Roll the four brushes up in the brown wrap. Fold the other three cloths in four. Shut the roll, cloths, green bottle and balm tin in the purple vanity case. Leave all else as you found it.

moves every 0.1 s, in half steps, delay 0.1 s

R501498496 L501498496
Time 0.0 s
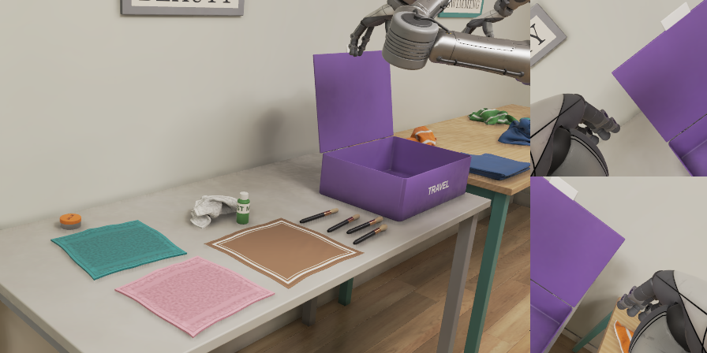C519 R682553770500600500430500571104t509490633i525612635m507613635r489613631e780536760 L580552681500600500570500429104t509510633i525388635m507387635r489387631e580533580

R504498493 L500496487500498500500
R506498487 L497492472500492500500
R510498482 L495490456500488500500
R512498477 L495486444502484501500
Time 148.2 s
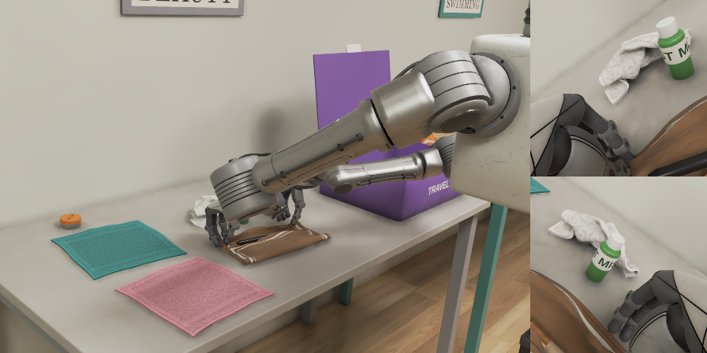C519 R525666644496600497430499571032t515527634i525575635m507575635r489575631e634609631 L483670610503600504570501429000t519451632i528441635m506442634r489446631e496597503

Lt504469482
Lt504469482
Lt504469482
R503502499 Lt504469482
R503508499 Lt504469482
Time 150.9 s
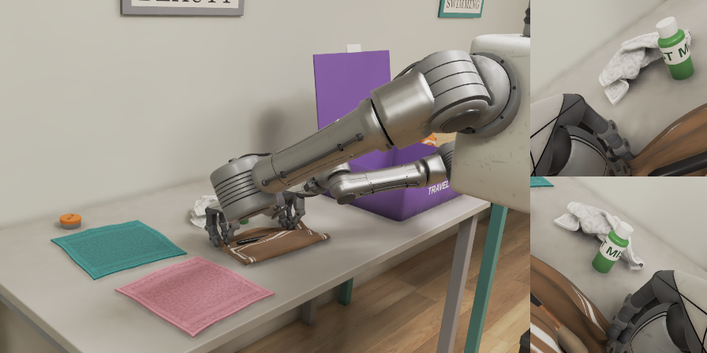C519 R527671642494600499430497571001t518547631i524562633m507565633r489563631e637612628 L483670610503600504570501429000t519451632i528441635m506442634r489446631e496597503

Rt499505498r500498500 Lt504469482
R503500497t500512495i499492497m500495499 Lt504469482
R506500496t500512495i499492497r500498500 Lt504469482
R506500496502500501500t502520490i499487495m499494498 Lt504469482
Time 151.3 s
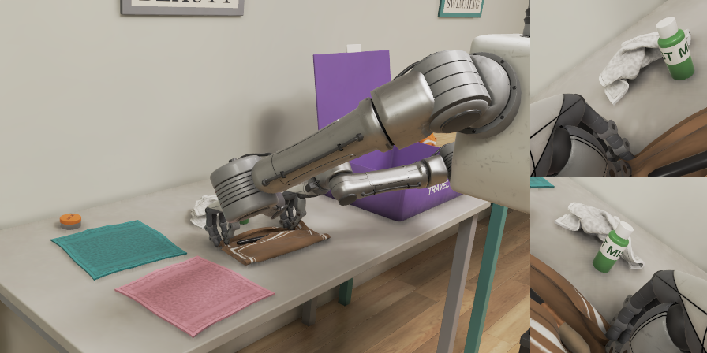C519 R528671641494600499430497571000t518548631i524561633m507561633r489561631e637613628 L483670610503600504570501429000t519451632i528441635m506442634r489446631e496597503

R505500497t502520490i498486495r500498500 Lt504469482
R503500497t502525487i498482493m500495499 Lt504469482
R503500497499500502500t502524488r500498500 Lt504469482
R503500497t503526486i497481492m500495499r500498500 Lt504469482
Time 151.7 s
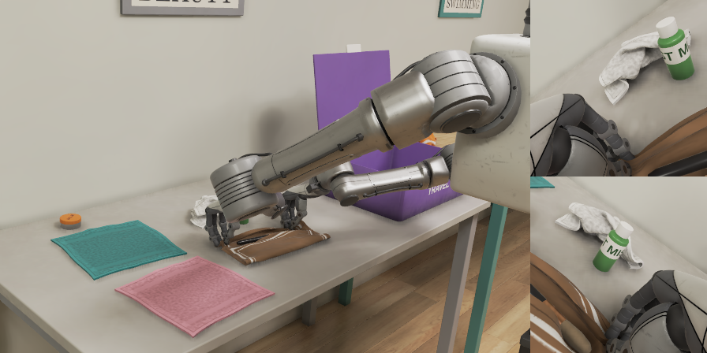C519 R528671641493600500430495571000t519550630i527560634m507559633r489559631e638613628 L483670610503600504570501429000t519451632i528441635m506442634r489446631e496597503

R503500497t503526485i495480491m499493497r500497500 Lt504469482
R503502497t503527485m499492497 Lt504469482
Rt503527485i494480491 Lt504469482
Rt503527485r500499500 Lt504469482
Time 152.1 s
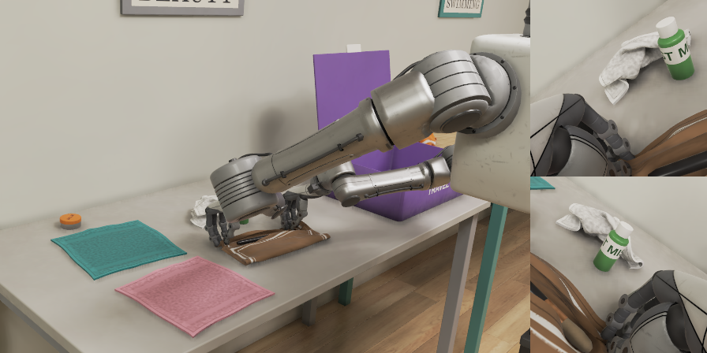C519 R529671640493600500430495571000t519551630i529559634m505558633r489557631e639613627 L483670610503600504570501429000t519451632i528441635m506442634r489446631e496597503

Rt503527485m500492497r500499500 Lt504469482
Rt503526485i495478491 Lt504469482
R502502501t503527484i495478490r500499500 Lt504469482
Rt503527484i495478490m500491496r500499500 Lt504469482
R501500498t503528484i494478490r500498500 L503502497t504469482
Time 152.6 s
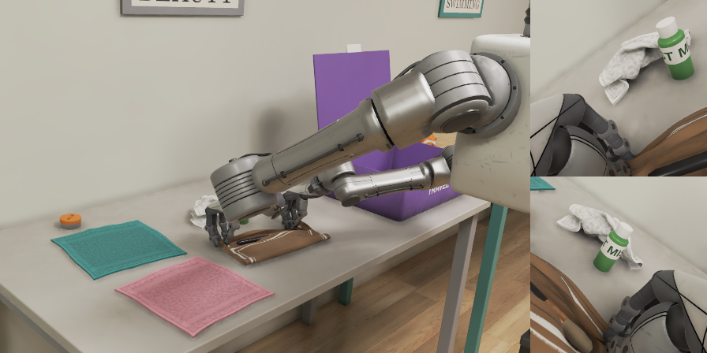C519 R529671640493600500430495571000t519551631i528559635m505557634r489556631e639613628 L483670610503600504570501429000t519451632i528441635m506442634r489446631e496597503

R501496498t503528484 L503498497t504469482
R503490499t503528484 L504492495t504469482e494490504
R503484499502500501500t503529483i494478489 L506486496t504469482
R503480497t503529483 L506480496t504469482
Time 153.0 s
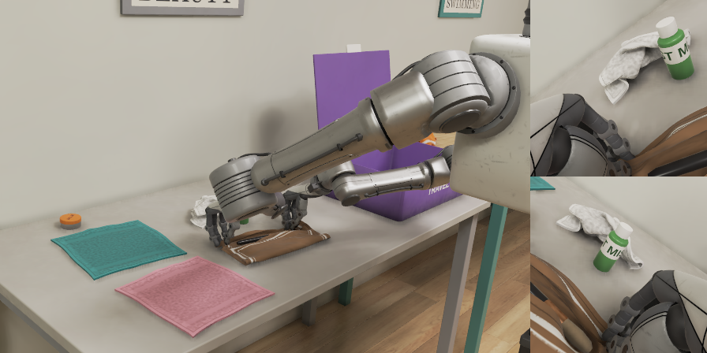C519 R529670640493600499430496571000t519551631i527559636m505557634r489554631e639613628 L484670610503600504570500429000t519451632i528441635m506442634r489446631e494595503

R503480497t503529483 L506478496t504469482
R503482497t503529484i495477489m500491496e496490511 L506478494t504469482
R503482497t503529484 L504480495t504469482
R503484497t503529483 L503484497t504469482
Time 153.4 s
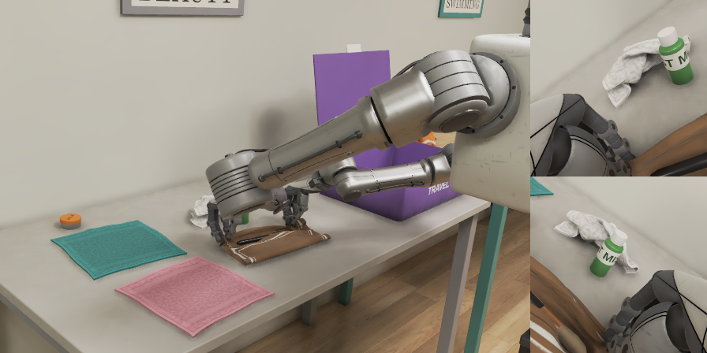C519 R529666640493600500430495571000t519552631i526560636m505557634r489554631e640612630 L485666609503600504570501429000t519451632i528441635m506442634r489446631e493594502

R503488499t503529482i494476488m501490495r500499500 L503486497498500499500t504469482
R503492499t503529482 Lt504469482
Rt503529483 L503494497t504469482
Rt503529483i493476489 Lt504469482
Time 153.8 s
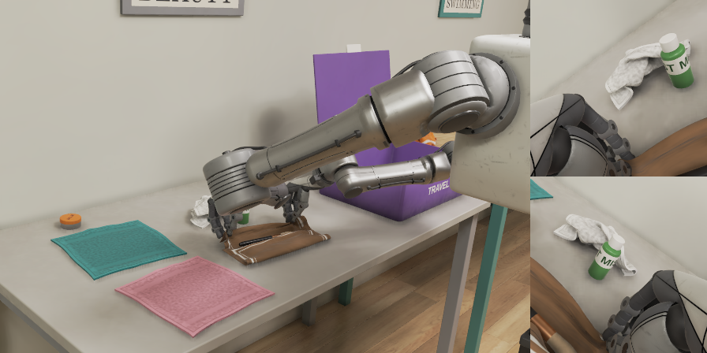C519 R529664640493600500430495571000t519552631i527560636m507557634r489553631e640611630 L485664609504600503570500429000t519451632i528441635m506442634r489446631e492593501

Rt503529483 Lt504469482
Rt503529483 Lt504469482
Rt503530482m499489495 Lt504469482
R503496499t503530482i493476488r500499500 L503496497t504469482
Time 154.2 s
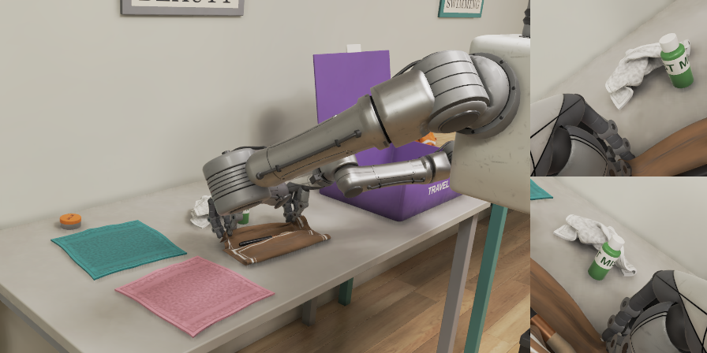C519 R529664640493600500430495571000t519552631i527559636m507557634r489553631e640611630 L485663608504600503570500429000t519451632i528441635m506442634r489446631e492593501

R504494495t503530482 L508494494502500501500t504469482
R507492492t504530482 L512490489t504469482
R511490491502500501500t504530482 L516486484503500503500t504469482
R514486490t504530482 L520484483t504469482
